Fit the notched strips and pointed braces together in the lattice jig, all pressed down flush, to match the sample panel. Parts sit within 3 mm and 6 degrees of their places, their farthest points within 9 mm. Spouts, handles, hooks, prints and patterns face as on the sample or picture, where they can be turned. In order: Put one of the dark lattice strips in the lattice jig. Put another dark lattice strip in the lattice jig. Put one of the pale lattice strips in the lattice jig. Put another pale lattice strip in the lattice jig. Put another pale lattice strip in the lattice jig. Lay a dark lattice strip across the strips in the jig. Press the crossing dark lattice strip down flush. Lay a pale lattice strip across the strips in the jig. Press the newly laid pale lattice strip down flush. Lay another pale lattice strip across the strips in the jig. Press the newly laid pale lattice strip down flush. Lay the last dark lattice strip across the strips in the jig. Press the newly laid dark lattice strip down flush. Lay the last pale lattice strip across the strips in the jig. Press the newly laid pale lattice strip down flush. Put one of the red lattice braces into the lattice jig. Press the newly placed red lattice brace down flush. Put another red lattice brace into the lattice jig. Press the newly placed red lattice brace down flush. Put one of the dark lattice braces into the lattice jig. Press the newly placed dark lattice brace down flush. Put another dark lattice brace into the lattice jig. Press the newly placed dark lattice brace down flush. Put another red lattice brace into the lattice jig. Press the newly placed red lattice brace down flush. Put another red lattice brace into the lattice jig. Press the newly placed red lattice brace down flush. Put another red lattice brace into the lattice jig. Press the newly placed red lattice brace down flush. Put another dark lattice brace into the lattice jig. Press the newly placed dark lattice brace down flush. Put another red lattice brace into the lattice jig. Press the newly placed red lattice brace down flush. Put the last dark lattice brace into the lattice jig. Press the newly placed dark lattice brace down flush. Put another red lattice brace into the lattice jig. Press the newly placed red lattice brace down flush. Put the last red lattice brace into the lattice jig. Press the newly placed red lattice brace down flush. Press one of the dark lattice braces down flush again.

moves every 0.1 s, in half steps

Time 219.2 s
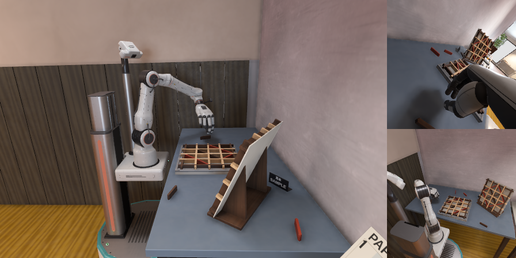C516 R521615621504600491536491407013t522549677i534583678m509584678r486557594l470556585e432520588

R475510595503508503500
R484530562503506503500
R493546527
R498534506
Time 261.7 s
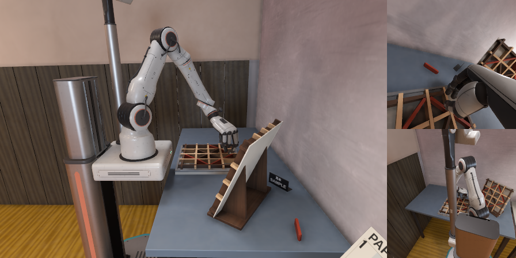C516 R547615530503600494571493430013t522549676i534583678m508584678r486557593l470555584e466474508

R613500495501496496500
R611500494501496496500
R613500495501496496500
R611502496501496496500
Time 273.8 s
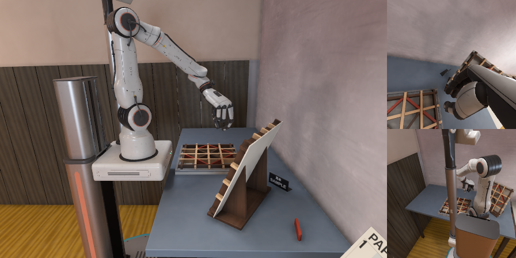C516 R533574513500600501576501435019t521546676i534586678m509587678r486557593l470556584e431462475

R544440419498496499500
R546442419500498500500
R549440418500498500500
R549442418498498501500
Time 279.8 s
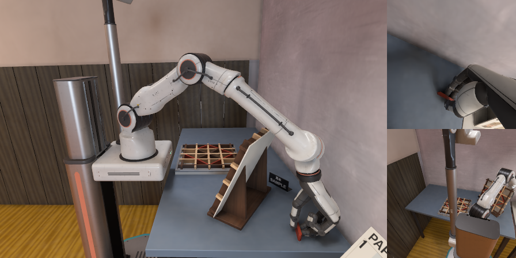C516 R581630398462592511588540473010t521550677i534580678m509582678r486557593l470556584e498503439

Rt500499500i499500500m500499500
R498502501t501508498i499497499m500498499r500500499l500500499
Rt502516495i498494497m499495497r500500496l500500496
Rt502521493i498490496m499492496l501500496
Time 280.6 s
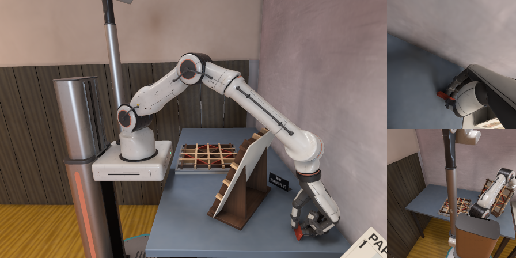C516 R580630398462592511588540473006t521553676i534579678m509581678r486558586l470557578e498503439

Rr500501496l500501497
hold
R499484502r500501496l500501497
R499454504
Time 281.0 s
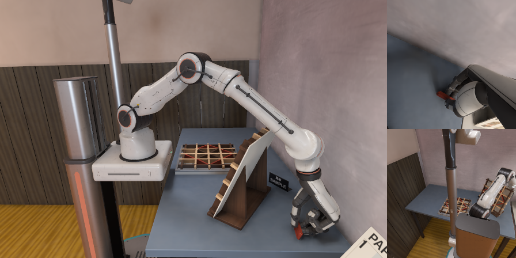C516 R580628398462592511588540473006t521553676i534579678m509581678r486559581l469558574e498503439

R500422506501502498500
R501402511501504498500m499490495r499502499l500501499
R502394515501506498500
R501392519501506498500
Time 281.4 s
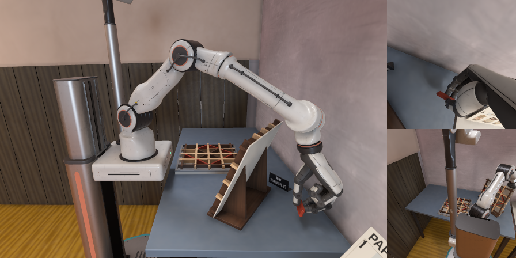C516 R581606401465593512588537470006t521553676i534579678m509581678r486560580l469560573e492493444

R500394523501506498500
R498394524501506498500
R495394526501506498500
R494392530501508498500
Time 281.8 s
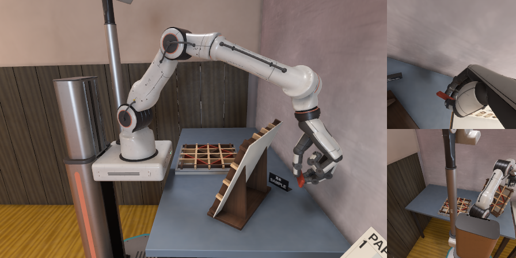C516 R581583406468594514587535466006t521553676i534579678m509581678r486561580l469560572e484483450

R493396533499508498500
R491398535499508498500
R485398540501508498500
R482402545499508496500
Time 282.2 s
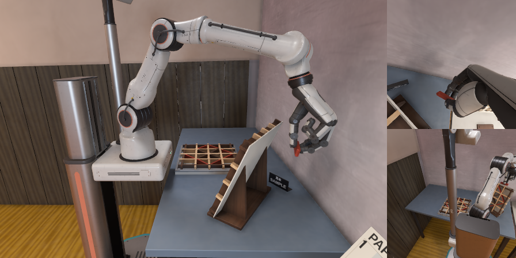C516 R579561414472595514586532460006t521553676i534579678m509581678r486561580l469560572e475475457

R478406552499510496500
R472410557499510498500
R468422566499510498500
R462434575499510496500
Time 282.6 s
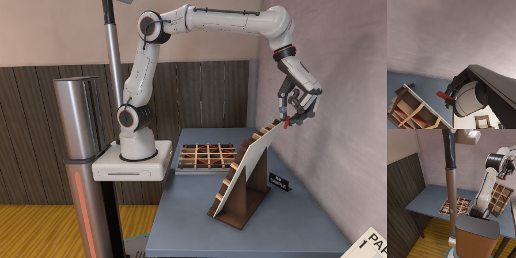C516 R573543427477596515584527452006t521553676i534579678m509581678r486561580l469560572e463467465

R453448583499510496500
R447468589499510498500
R444490593499510498500
R442508594499508498500
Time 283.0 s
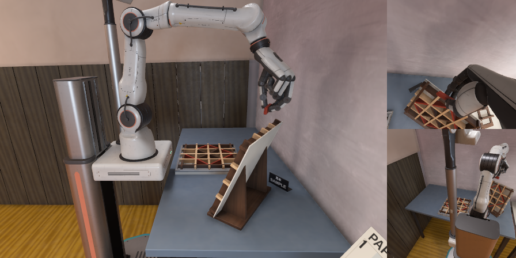C516 R563537446483597514581522445006t521553676i534579678m509581678r486561580l469560572e446462474

R441524590501506498500
R441536588500504500500
R444544585500504500500
R444550585500504500500
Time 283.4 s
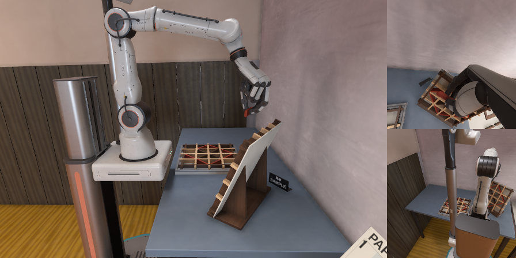C516 R550544465485598513579520442006t521553676i534579678m509581678r486561580l469560572e430462478

R446554579500504500500
R446556577502504499500
R449558575502504499500
R448560577
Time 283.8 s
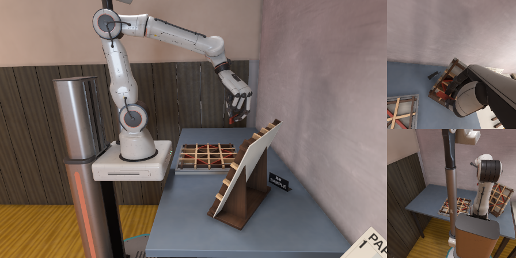C516 R539556482487598514577518439006t521553676i534579678m509581678r486561580l469560572e419463476

R449560575500502500500
R449560573501504498500
R449562575
R448562577502504501500
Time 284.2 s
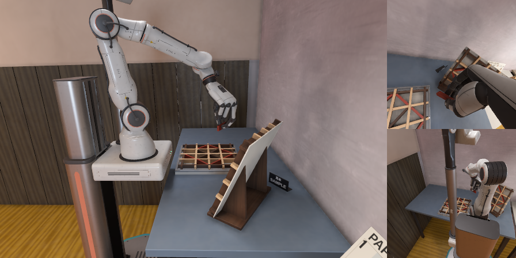C516 R528569498490599513576516437006t521553676i534579678m509581678r486561580l469560572e416463471

R448562577501504498500
R449562575501504498500
R447562575501504498500
R449560575500504500500
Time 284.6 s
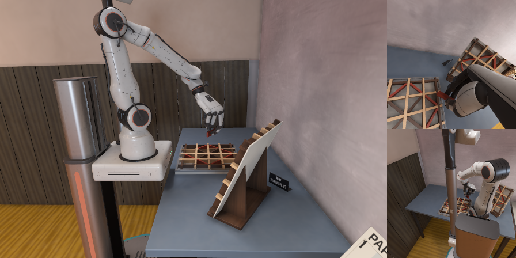C516 R517582515493599511575513435006t521553676i534579678m509581678r486561580l469560572e422463469

R448560577500504500500
R448558577501506498500
R446558579501506498500
R446558579498506499500
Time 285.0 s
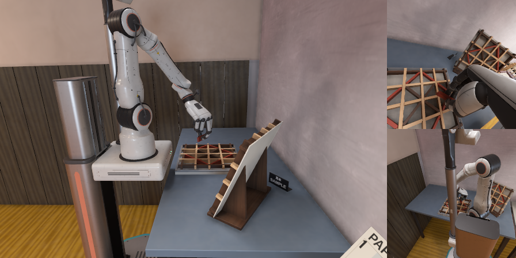C516 R507593530497599510572509432006t521553676i534579678m509581678r486561580l469560572e433462477

R446558577498506499500
R446560579499506498500
R449562575499506498500
R452566572498508499500t502515495m499489494r500501499
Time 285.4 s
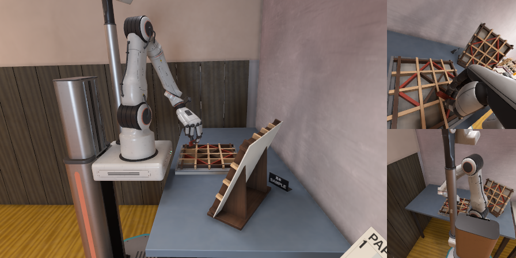C516 R495607548501600506569503427006t521553676i534579678m509581678r486561580l469560572e442464497

R462566556498506499500
R476562535
R490544516501502502500
R498520506
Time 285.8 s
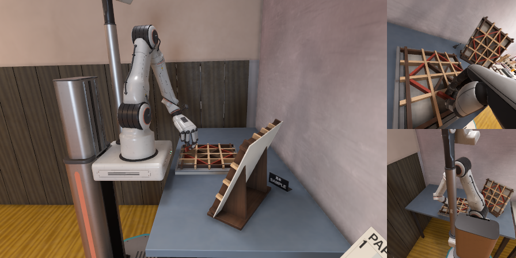C516 R490617555502600505567502425005t521553676i534579678m509580677r486561579l469560572e444470514

hold
R501502498
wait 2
R501502498
hold
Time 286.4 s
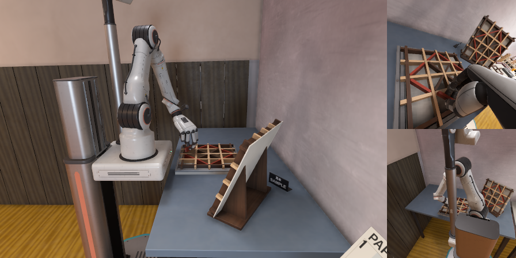C516 R490618555502600505567503425005t521553676i534579678m509580677r486561579l469560572e445470514

R501502498
hold
R501502498
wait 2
R501502496507504506500
R501502496512506509500
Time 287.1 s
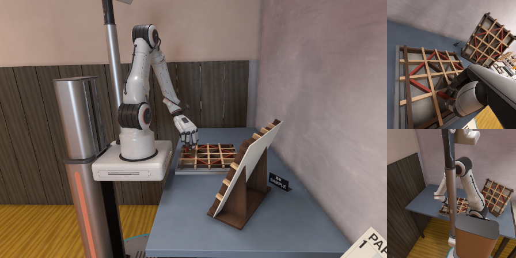C516 R490618554499600508565507424005t521553676i534579678m509580677r486561579l469560572e445470513

R501502496509504506500
R501506498504502501500
R499510498502502499500
R499510498502500499500
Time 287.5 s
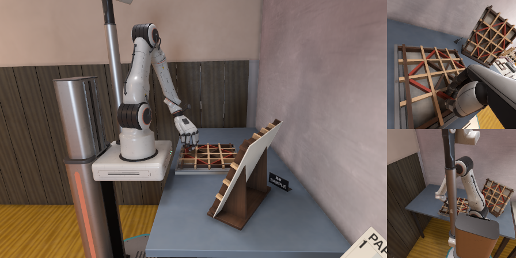C516 R490619554498599512564510424005t521553676i534579678m509580677r486561579l469560572e445469511

R497508497
R497508495500500500500
R501508498497500503500
R504508501494500507500
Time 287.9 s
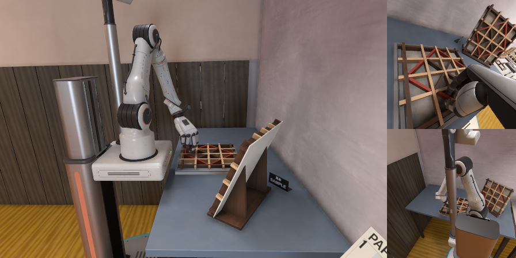C516 R490620554497599511564511424005t521553676i534579678m509580677r486561579l469560572e446470512

R503510503494500507500
R501510502495500505500
R502508501497500503500
hold
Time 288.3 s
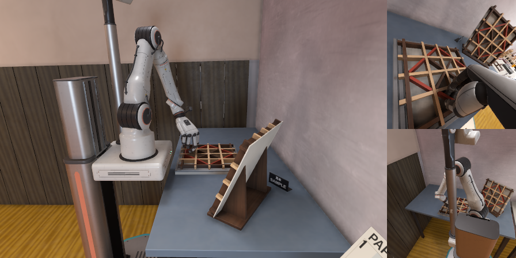C516 R490622554493599507563510423005t521553676i534579678m509580677r486561579l469560572e447471515

hold
Rt501512497i498492497m499493497
Rt500504499i499497499m500498499
R499500498t500499500i500501500m500501500
R499488498t500499500m500501500
R499476498499500498500i500501500m500501500
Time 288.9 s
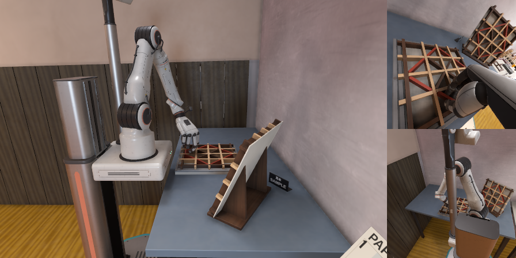C516 R490621554493599508563510423009t521551676i534580678m509582677r486561579l469560572e447471514

R500474500492500492500
R498480499485500488500i500502500r500499502l500499502
R498488499481500485500i500503500m500501500l500500504
R499490496481500485500t500499500m500501501r500497508l500498505
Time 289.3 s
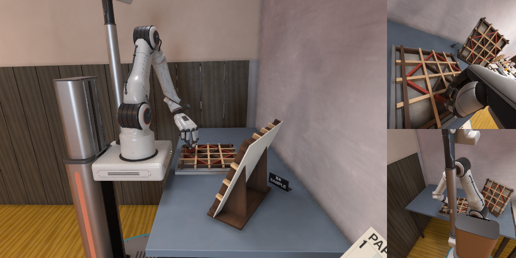C516 R490615554501600498564498423010t521551676i534582678m509582677r486560581l468559574e445471516

R504498485488500491500m500502501r500498505l501497508
R509506473495500497500r500496506
R508514479r500497505l501500504
R502518492r500498504l501500502
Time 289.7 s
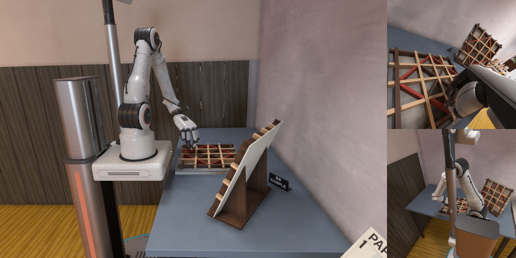C516 R492615550505600493564491423012t521550676i534583678m509584678r486556588l469556582e445472517

R499518498r500500503l501500502
R499518498t500499501r500501502
R501522498l501499501
R500522500t500499501r500501502
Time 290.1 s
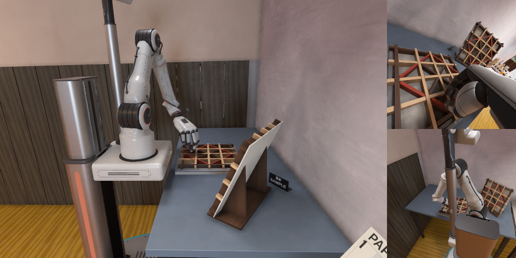C516 R491619550505600493564491423013t521550676i534583678m509584678r486556592l470556584e446473520

R498522501
R497520503r500501501
R498518501t501496501
Rt501494501
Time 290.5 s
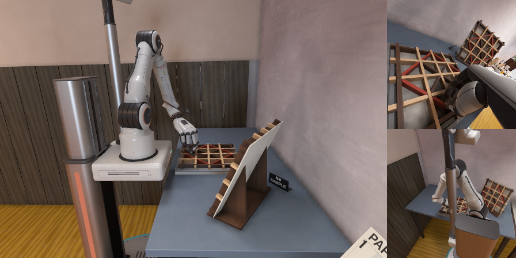C516 R491621551505600494564492423008t520555675i534583678m509584678r486557594l470555584e446474522

Rt502492502
Rt502491503
R501512496t502486503i500503500m500503500
R501504496t502479503i500509500m500508500
R501492496t502477502i500508500
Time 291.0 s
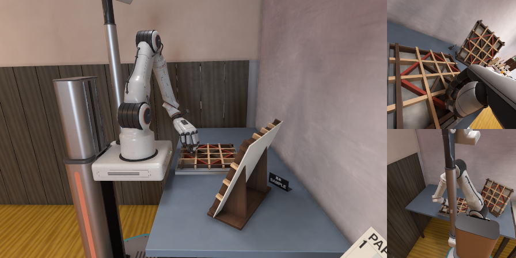C516 R491621550505600494564492423016t522549676i534587678m509587678r486557594l470555584e446474521

R499470502t501479502
R494448509498502499500t499499500
R480452536498510499500t499508499
R467470564497518497500
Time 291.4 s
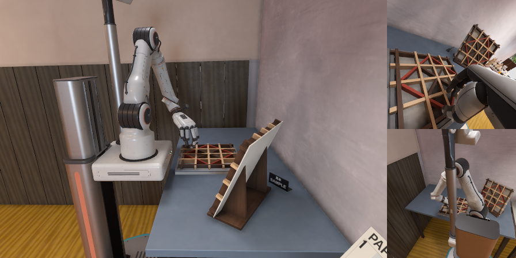C516 R489612553505600493561491421035t522535677i534592678m509592678r486557594l470555584e444472517

R457486584497522497500t500505499
R452498587496522499500
R454504589496524501500
R454504587498524501500
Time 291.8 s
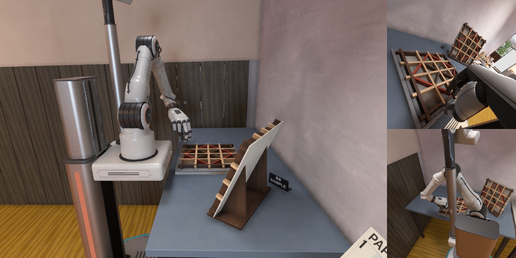C516 R480610571506599488547486413031t522540676i534592678m509592678r486557594l470555584e443480531

R454504587500522500500
R458504582500520500500
R466504567500518500500
R475502549500514500500
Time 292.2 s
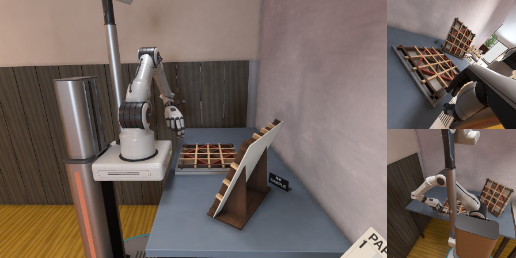C516 R471610589506599485532484407031t522540676i534592678m509592678r486557594l470555584e441492544

R485502525
hold
R500502500
hold
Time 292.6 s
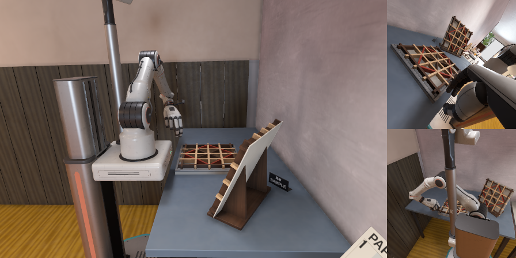C516 R469610592505599485530484406030t522540676i534592678m509592678r486557594l470555584e441494546

R503502495t500502500i500497500m500497500
R514502473502504501500t500504500i500495500m500495500
R527502447502510501500i500495500m500495500
R538500425501512502500t499504500i500495500m500495500
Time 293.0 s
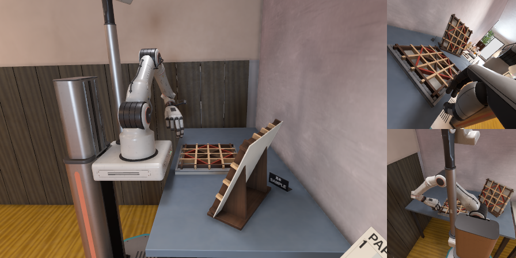C516 R471610588505599486528485405024t522543676i534588678m509588678r486557594l470555584e443491543

R545500415502512501500t499504500i500496500
R547500409502514501500t500504500
R547500409502514501500t500499500i500499500
R547500407500514500500t500504499i499497499m499497499r500500499l500500499
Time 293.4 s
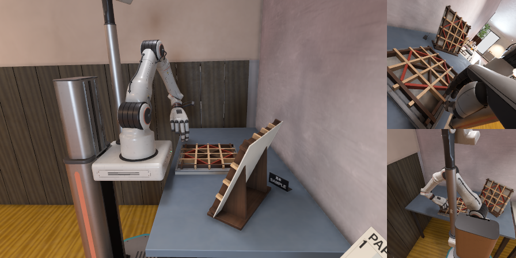C516 R482610568502599488518488402016t521547676i534584678m509584678r486557594l470555584e449482532

R547500409500514500500t500502500i500499500m500499500r499500500l500500501
R547502409500514500500t500504499i500498499m500498499l500501500
R547502409500514500500t501510497i500496498m500496498r500501497l500501497
R547500407500514500500t500500501i500501500m500501500r500501500l501500500
